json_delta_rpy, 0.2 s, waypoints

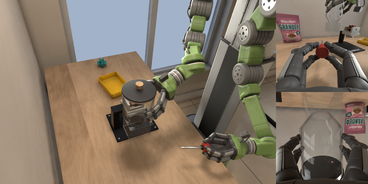R 600 198 1024, 92 14 -36, -15 99 2, 103, tips 18 -61 148, 18 58 147, -18 58 147, -18 -60 147. L 389 363 869, 93 -36 0, -36 -93 0, 10, tips 20 13 145, 18 -13 146, -18 -10 145, -18 12 145. Base. Camera 848 670 1559, -34 -67 -66, -91 41 5

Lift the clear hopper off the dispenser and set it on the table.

{"right": {"position": {"x": 10.4, "y": 22.1, "z": -49.1}, "rotation": {"roll": -0.6, "pitch": 0.2, "yaw": 0.0}, "grip": 0.70, "thumb": {"thumb_x": -0.1, "thumb_y": 10.9, "thumb_z": 1.4}, "index": {"index_x": 0.0, "index_y": -20.0, "index_z": 1.0}, "middle": {"middle_x": 0.0, "middle_y": -20.0, "middle_z": 1.0}, "ring": {"ring_x": 0.0, "ring_y": 23.5, "ring_z": 0.8}}, "left": {"position": {"x": -0.1, "y": -0.1, "z": 0.1}, "rotation": {"roll": 0.0, "pitch": -0.1, "yaw": 0.0}, "grip": 0.00, "thumb": {"thumb_x": -2.0, "thumb_y": -17.4, "thumb_z": -8.3}, "index": {"index_x": 0.0, "index_y": 28.1, "index_z": -15.1}, "middle": {"middle_x": 0.0, "middle_y": 25.2, "middle_z": -14.1}, "ring": {"ring_x": 0.0, "ring_y": -26.4, "ring_z": -14.2}}, "base": {"forward": 0.1, "left": 0.0, "turn_left": 0.0}}
